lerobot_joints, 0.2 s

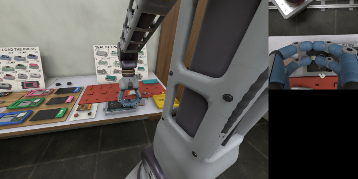R joints 19 -3 130 5 69 -80, 582 -71 47, -23 16 -96, 52 85 2, 0, tips 18 -8 130, 18 6 130, -18 11 131, -18 -12 131. Torso joints 157. Base. Head -41 34. Camera 313 132 368, 63 -54 -56, -66 -76 0
{"j1.pos": 19.0, "j2.pos": -3.0, "j3.pos": 130.2, "j4.pos": 4.7, "j5.pos": 68.6, "j6.pos": -80.0, "grip.pos": 0, "thumb_x.pos": 18.4, "thumb_y.pos": -7.6, "thumb_z.pos": 130.0, "index_x.pos": 18.4, "index_y.pos": 6.0, "index_z.pos": 129.7, "middle_x.pos": -18.4, "middle_y.pos": 10.7, "middle_z.pos": 130.9, "ring_x.pos": -18.4, "ring_y.pos": -11.7, "ring_z.pos": 131.2, "t1.pos": 157.1, "forward.pos": 0.0, "left.pos": 0.0, "turn_left.pos": 0.0, "pan.pos": -40.9, "tilt.pos": 33.9}

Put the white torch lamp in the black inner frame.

{"j1.pos": 18.0, "j2.pos": -6.0, "j3.pos": 133.2, "j4.pos": 3.5, "j5.pos": 63.3, "j6.pos": -78.5, "grip.pos": 0, "thumb_x.pos": 18.4, "thumb_y.pos": -7.1, "thumb_z.pos": 129.7, "index_x.pos": 18.4, "index_y.pos": 4.2, "index_z.pos": 128.7, "middle_x.pos": -18.4, "middle_y.pos": 5.9, "middle_z.pos": 128.6, "ring_x.pos": -18.4, "ring_y.pos": -6.9, "ring_z.pos": 128.9, "t1.pos": 157.1, "forward.pos": 0.0, "left.pos": -0.1, "turn_left.pos": 0.0, "pan.pos": -40.9, "tilt.pos": 34.0}
